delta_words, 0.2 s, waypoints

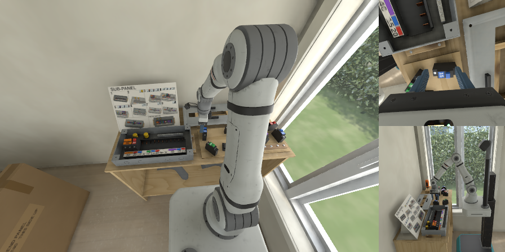R 73 575 497, 0 100 -1, 7 1 100, 60. Base. Head -5 49. Camera 694, 0 76 66, 100 0 0

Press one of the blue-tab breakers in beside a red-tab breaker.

R right 26 away 6 tipaway 0 B499500500 E503501
